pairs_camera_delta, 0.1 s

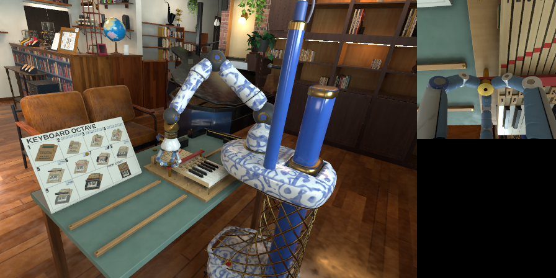R -188 127 1151, -9 92 38, 94 -6 35, 23, tips 0 -21 133, 15 9 132, -17 10 133. Base. Camera 650, 8 -92 -38

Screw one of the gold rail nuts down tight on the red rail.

position x=+0 y=+0 z=+0 rotation rx=-1.1 ry=+13.4 rz=+5.6 grip=-17 thumb thumb_x=+0 thumb_y=+7 thumb_z=-4 index index_x=-8 index_y=-5 index_z=-6 middle middle_x=+10 middle_y=-6 middle_z=-6 | base forward=+0 left=+0 turn_left=+0.0
